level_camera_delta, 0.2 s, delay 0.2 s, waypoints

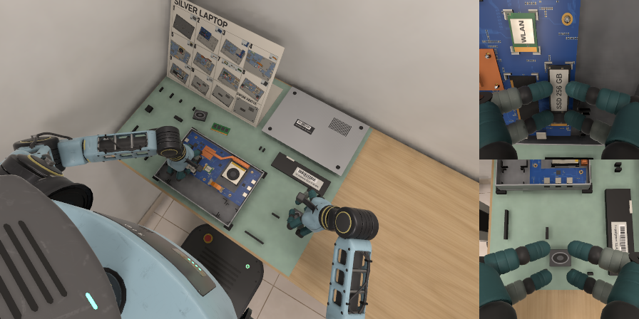R 122 800 128, -42 86 28, 56 0 83, 16, tips 19 -16 109, 19 16 109, -19 16 109, -19 -16 109. L -226 906 299, 1 100 0, -56 1 -83, 11, tips 19 13 109, 19 -14 109, -19 -14 109, -19 14 109. Base. Camera 916, -5 94 33, 100 5 0

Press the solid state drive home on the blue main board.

R500500500500500500499t500500500i500500500m500500500r500500500 L500507500500500501489t500496498i500505497m500506496r500495497 B500500500
